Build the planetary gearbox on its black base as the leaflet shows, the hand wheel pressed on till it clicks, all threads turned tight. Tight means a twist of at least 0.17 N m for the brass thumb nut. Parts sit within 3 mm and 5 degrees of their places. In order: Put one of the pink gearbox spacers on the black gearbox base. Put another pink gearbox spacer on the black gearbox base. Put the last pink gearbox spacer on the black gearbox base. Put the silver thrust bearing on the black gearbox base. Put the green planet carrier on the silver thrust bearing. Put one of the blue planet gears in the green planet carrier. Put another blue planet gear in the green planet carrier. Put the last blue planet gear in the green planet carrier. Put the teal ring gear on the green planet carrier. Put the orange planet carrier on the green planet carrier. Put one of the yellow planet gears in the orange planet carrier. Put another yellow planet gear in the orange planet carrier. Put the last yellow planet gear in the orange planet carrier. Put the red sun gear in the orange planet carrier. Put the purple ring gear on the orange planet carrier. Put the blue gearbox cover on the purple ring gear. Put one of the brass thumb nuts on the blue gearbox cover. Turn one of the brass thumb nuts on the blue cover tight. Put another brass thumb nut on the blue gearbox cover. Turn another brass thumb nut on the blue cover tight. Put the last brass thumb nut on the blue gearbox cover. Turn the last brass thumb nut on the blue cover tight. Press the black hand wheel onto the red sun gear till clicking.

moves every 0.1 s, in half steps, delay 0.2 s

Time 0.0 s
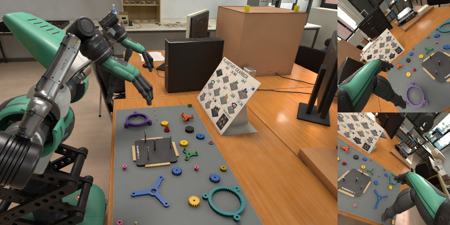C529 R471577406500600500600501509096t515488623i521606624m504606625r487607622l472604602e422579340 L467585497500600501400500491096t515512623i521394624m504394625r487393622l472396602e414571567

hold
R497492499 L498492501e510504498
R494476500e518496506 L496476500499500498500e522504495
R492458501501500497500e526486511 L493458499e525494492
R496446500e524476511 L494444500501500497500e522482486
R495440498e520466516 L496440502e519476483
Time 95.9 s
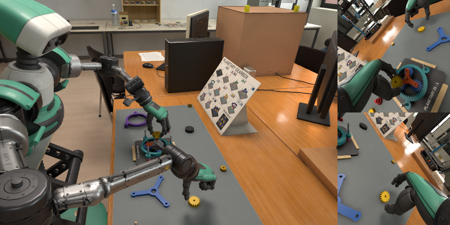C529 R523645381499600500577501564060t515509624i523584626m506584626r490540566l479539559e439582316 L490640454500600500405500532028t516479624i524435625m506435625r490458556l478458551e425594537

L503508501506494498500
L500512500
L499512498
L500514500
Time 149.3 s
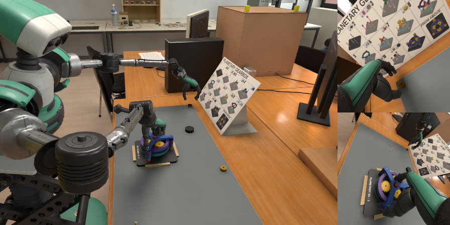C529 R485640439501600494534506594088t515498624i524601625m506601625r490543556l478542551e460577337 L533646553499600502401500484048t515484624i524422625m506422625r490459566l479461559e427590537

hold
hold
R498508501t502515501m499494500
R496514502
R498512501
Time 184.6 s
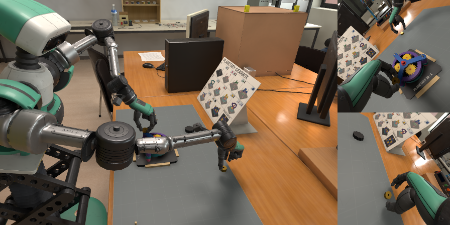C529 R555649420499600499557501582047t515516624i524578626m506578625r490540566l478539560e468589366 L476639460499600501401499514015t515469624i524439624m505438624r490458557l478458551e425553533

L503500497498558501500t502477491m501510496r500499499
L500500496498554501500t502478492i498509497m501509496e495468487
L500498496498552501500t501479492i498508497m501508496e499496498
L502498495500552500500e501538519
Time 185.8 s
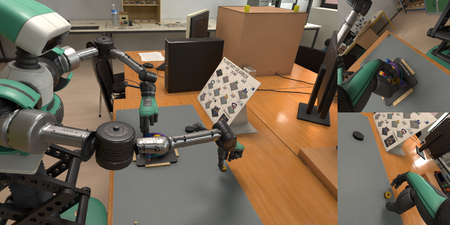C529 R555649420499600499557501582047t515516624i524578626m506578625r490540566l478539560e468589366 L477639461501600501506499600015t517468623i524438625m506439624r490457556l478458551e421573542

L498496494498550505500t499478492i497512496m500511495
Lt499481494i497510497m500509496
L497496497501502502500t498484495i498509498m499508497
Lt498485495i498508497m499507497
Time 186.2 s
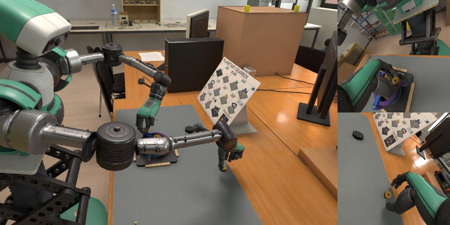C529 R555650420499600499557501582047t515516624i524578626m506578625r490540566l478539560e468589366 L477639460500600500556500583016t517469624i524438625m506439625r490457556l478458551e432578532

L498498496500498500500t499492498i499504499m500503499
L498498496500492500500t501500500i500499500m501500500
L499498498500464500500t501500500m501499500e481488521
L499498498501420502500t500500499i500498500m500498500
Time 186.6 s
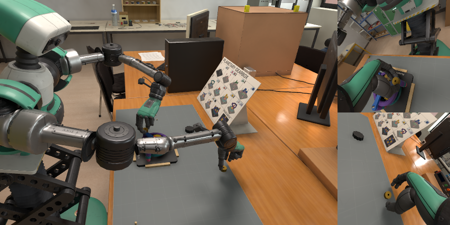C529 R555649420499600499557501582047t515516624i524578626m506578625r490540566l478539560e468589366 L477639460500600500555500583017t516470624i524438625m506439625r490457556l478458551e432578532

L497498499500394500500t500501500i500498500m500498500
L496500500500394500500i500498500m500498500e439472550
L497498499500402500500t501500500e449452534
L499498498499412498500
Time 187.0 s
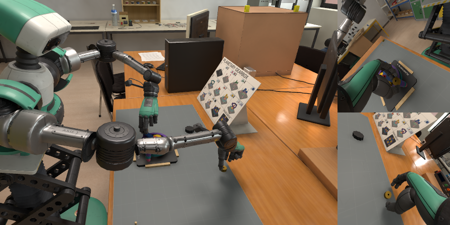C529 R555649420499600499557501582047t515516624i524578626m506578625r490540566l478539560e468589366 L477639460500600501502499600023t516473624i524435626m506436625r490457556l478458551e424576540

L499498498497422499500
L497500499498428501500
L500500500500426500500e495510504
L500500500502420499500
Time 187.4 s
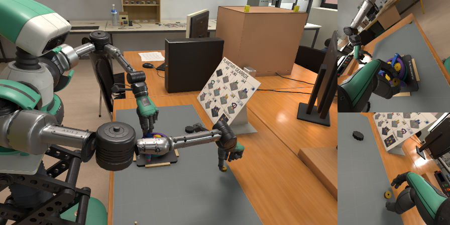C529 R555649420499600499557501582047t515516624i524578626m506578625r490540566l478539560e468589366 L477639460500600500444500583024t516474624i524434626m507435625r490457556l478458551e416567545

L503500501500414500500m500499500r500502502l500501502
L503496501499406498500l500502502
L500498500500394500500t499500500r500501504l501502503
L500500500500384500500r500500504l501502503
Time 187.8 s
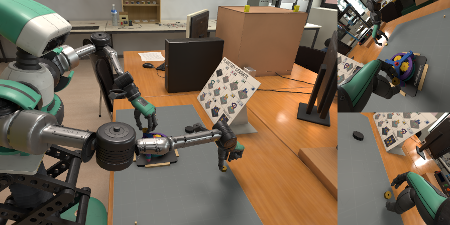C529 R555649420499600499557501582047t515516624i524578626m506578625r490540566l478539560e468589366 L476639460499600500408499539024t516473624i524434626m507435625r490458557l478459552e417569545

L500500500502378499500r500501503l501502503e588506415
L500500500503376501500r500502503l501501503
L500500500503378501500r500501503l500500502e574496402
L497502499502378504500l500500502e559456397
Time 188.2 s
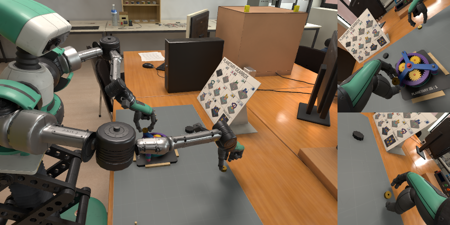C529 R555649420499600499557501582047t515516624i524578626m506578625r490540566l478539560e468589366 L477638460500600499409500458024t516473624i524434626m507434625r490460561l479461556e431571533

L497498499503378503500r500500502l500500502e542420389
L499494498503406501500r500500502e523432415
L499496498503454501500l500500501
Lr500499501
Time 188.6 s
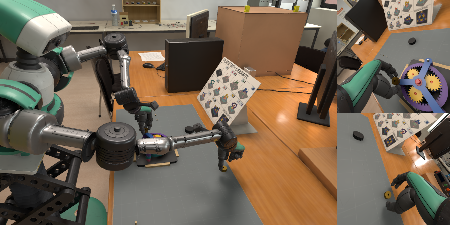C529 R555649420499600499557501582047t515516624i524578626m506578625r490540566l478539560e468589366 L477639460501600500472500404024t516473624i524434626m507434625r490461564l479462558e443563513

hold
L500498500l500499501
L499498498500500500500
hold
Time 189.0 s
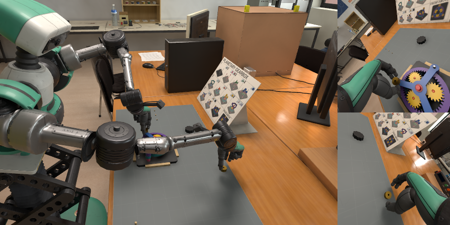C529 R555649420499600499557501582047t515516624i524578626m506578625r490540566l478539560e468589366 L477639460500600501483501401024t516473624i524434626m507434625r490460566l478461559e444560507

Li500501500
L499500503500504500500t499495500i500504500m500504500
L499498503500510500500
L499498503500540500500t500498500i500501500m500501500
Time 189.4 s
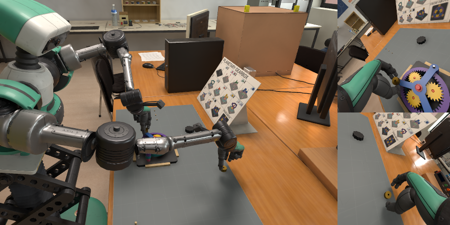C529 R555649420499600499557501582047t515516624i524578626m506578625r490540566l478539560e468589366 L477639460500600501483501401024t515473624i524435626m507434625r490460566l478461560e444560507

L498500501500582500500t501487496i499507498m499505498r500500499l501500498e475474543
L498500501500612500500t502474490i498513495m499511495r500500497
L498498501500622500500t503469487i497516494m499514493l501500497e448476578
L500498500499622498500r500500497e437482587
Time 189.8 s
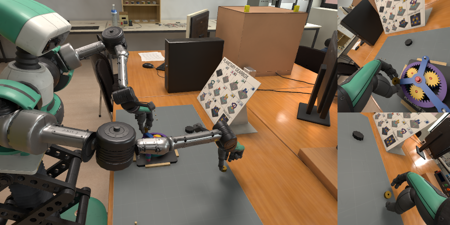C529 R555649420499600499557501582047t515516624i524578626m506578625r490540566l478539560e468589366 L477639460500600500445500416018t516470624i524437626m506437625r490460565l479461559e441557512

L502498499499622498500t502470487i497517494m500514494r500500497l501500498
L502498499500620500500r500500497l500500498e424500587
L502498499500618500500t501471488i498516495r500500497l500500498
L502498499499604498500t500475490i498513495m500511495r500500497l500500498e443496546
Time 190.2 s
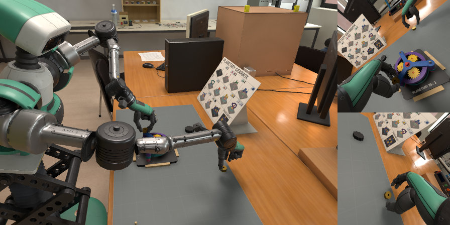C529 R555649420499600499557501582047t515516624i524578626m506578625r490540566l478539560e468589366 L476639460499600501401499489016t517469624i524438625m506438624r490460561l479461556e429554529

L501498497499580498500t500479492i497511496m500509496l500499498e466476517
L501498497500562500500t499483494i497508497m500507497r500499498l500499498
L501500497500554500500t499485495i498507498m500505498l500499498
L501498497498554501500t499486496i499506498r499499499
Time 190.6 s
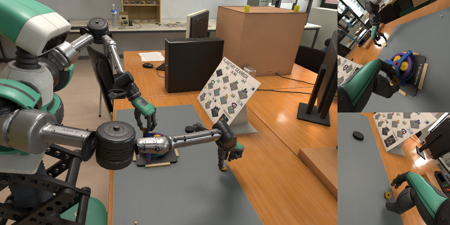C529 R555649420499600499557501582047t515516624i524578626m506578625r490540566l478539560e468589366 L476639460500600501416499554016t516470624i524439625m506438624r491460558l479460553e418552539

L501498497498554501500t500483495i499507498r499499499l500499499e499534518
L501498497500556500500t500479493i499509497m500508497e501574532
L500498500499558498500t501475491i498509497m500508497r500499499e502588530
L499498498498558501500i498509497r500498499e508584518
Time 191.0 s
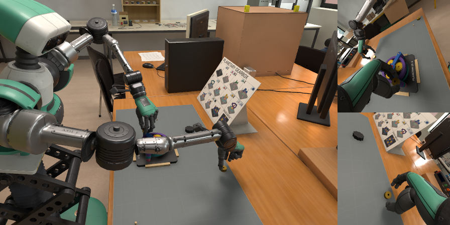C529 R555649420499600499557501582047t515516624i524578626m506578625r490540566l478539560e468589366 L476639460500600500442500581017t515471624i524440625m506439624r490459557l478459551e417552539

L499498498500574500500t501477492e522592501
L500498500500598500500
L500498500500614500500t500478493
L501498497501620502500
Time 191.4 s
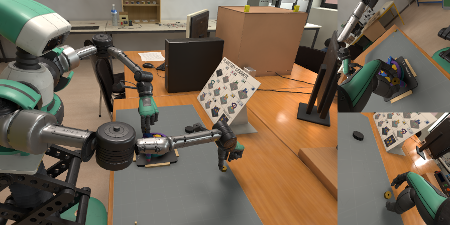C529 R555649420499600499557501582047t515516624i524578626m506578625r490540566l478539560e468589366 L477639460500600501487499599016t515470624i524439625m506438625r490457556l478458551e419570543

L501496497499594503500t499481494i499509497m500507497
L499496498499548503500t499482494
Lt498484495i499508498m500506498
Lt498485495i498507498m500505498
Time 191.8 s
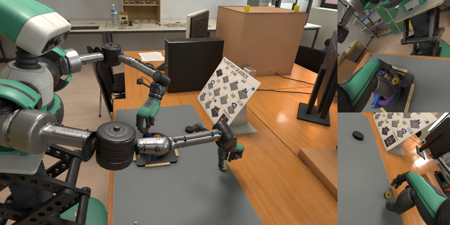C529 R555650420499600499557501582047t515516624i524578626m506578625r490540566l478539560e468589366 L477639460500600500555500584016t516470624i524438625m506438625r490457556l478458551e431578533

Lt498486496
L499498498502496499500t500493498i499503499m500503499
L499498498502490499500t501500500i501500500m500501500
L499498498500462500500t500501500i501499500m500499500e478490525
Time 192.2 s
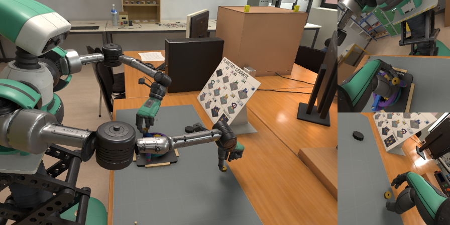C529 R555649420499600499557501582047t515516624i524578626m506578625r490540566l478539560e468589366 L477639460500600500556500583017t515470624i524438626m507438625r490457556l478458551e432579532

L499500498500422500500t500501500i500498500m500498500
L498500501502396499500t500501500i500498500m500497500e437478557
L496500502500388500500i500498500m500498500
L497498499500396500500e448454535
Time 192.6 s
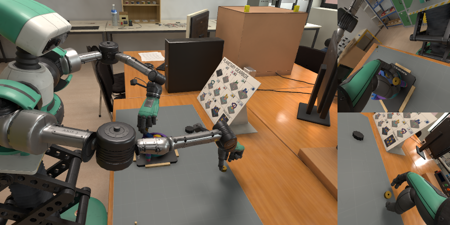C529 R555650420499600499557501582047t515516624i524578626m506578625r490540566l478539560e468589366 L477639460500600501521499598022t515473625i525436626m507436625r490457556l478458551e427577537

L497500499499410498500i500499500
L499498498499422498500t500499500i499499500r500501502l500501502
L497500499500426500500l501502502
L498500501500424500500l501501502e496496502
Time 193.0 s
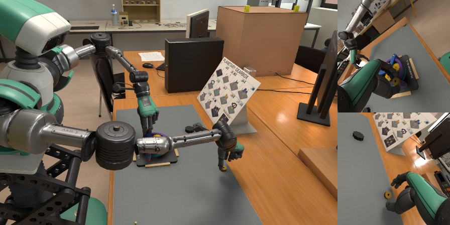C529 R555649420499600499557501582047t515516624i524578626m506578625r490540566l478539560e468589366 L477639460500600501453499588024t515473625i525435626m507435625r490457556l478458551e417569545

L500500500500424500500r500500502l500500502
L503498501500416500500r500502503l500500502
L502498499500404500500
L502498499499392498500r500501503l500500502
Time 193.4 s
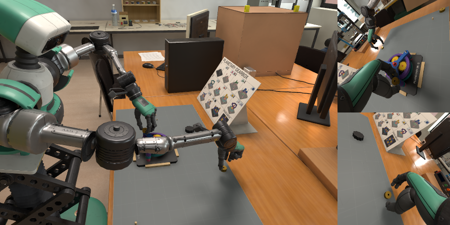C529 R555649420499600499557501582047t515516624i524578626m506578625r490540566l478539560e468589366 L476639460499600501414499552023t516472625i524434626m507434625r490458559l478460554e415567545

L500498500499388498500e575500436
L498498501502386499500r500500502l500500502
L498500501503384501500e579508415
L500500500501384502500r500500502e568506410
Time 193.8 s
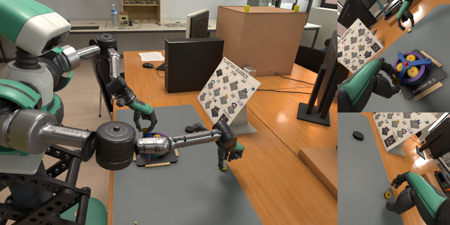C529 R555649420499600499557501582047t515516624i524578626m506578625r490540566l478539560e468589366 L476639460500600499402500478023t516472625i524434626m507434625r490459562l478460556e426569537

L499500498501384502500l501500501e557480404
L497498499503384503500e543448401
L497500499503386503500l501501501e529438405
L499498498503406501500e516446424
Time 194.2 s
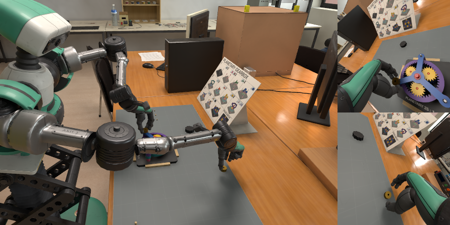C529 R555649420499600499557501582047t515516624i524578626m506578625r490540566l478539560e468589366 L477639460501600499451500413024t515473625i524434626m507434625r490460564l478460558e440568519

L499498498501448502500
hold
L498498501m500499500r500500501
Ll500500501
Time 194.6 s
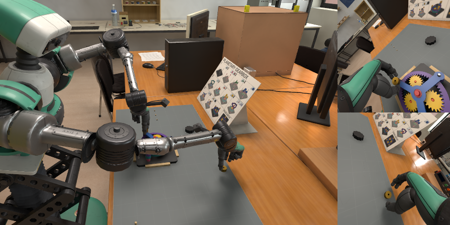C529 R555650420499600499557501582047t515516624i524578626m506578625r490540566l478539560e468589366 L477639460501600501502501400023t515473625i524434626m507434625r490460565l479461559e445558504

hold
Lt499497500i500504500m500503500r500500501
L500500500500504500500t500496499i500503499m499502499
L500500500500516500500t501485496i499508498m499507498r500500499l500500499
L500500500500550500500t503473490i498513495m499511495r500500497l500500497e489482515
